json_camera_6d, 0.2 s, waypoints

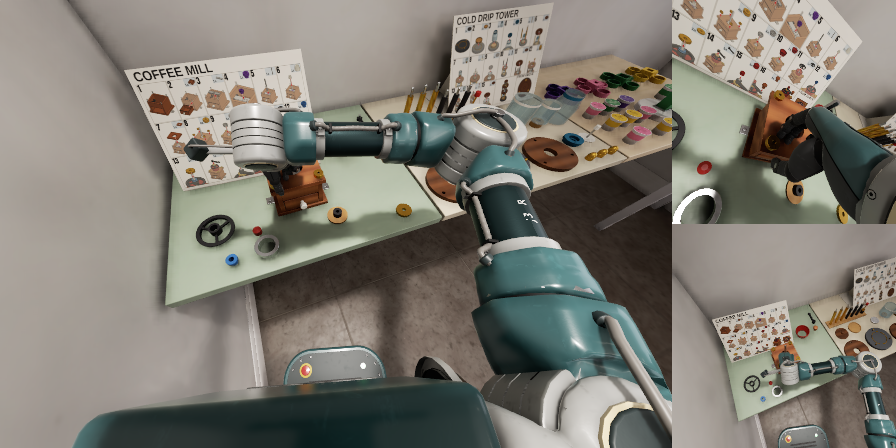R -128 -96 524, 0 54 84, -7 -84 54, 30, tips 15 25 124, 24 71 125, 6 70 126, -10 40 66, -21 39 59. Base. Camera 510, 0 -54 -84
{"arm": {"position": [-0.128, -0.096, 0.524], "rotation": [-0.997, 0.061, -0.044, -0.075, -0.840, 0.538], "gripper": 0.030, "thumb": [0.015, 0.025, 0.124], "index": [0.024, 0.071, 0.125], "middle": [0.006, 0.070, 0.126], "ring": [-0.010, 0.040, 0.066], "little": [-0.021, 0.039, 0.059]}, "base": [0.000, 0.000, 0.000]}

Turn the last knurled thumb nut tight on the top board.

{"arm": {"position": [-0.146, -0.109, 0.533], "rotation": [-0.997, 0.060, -0.044, -0.074, -0.838, 0.540], "gripper": 0.028, "thumb": [0.015, 0.025, 0.125], "index": [0.024, 0.068, 0.125], "middle": [0.006, 0.069, 0.126], "ring": [-0.010, 0.040, 0.066], "little": [-0.021, 0.039, 0.059]}, "base": [0.000, 0.000, -0.001]}
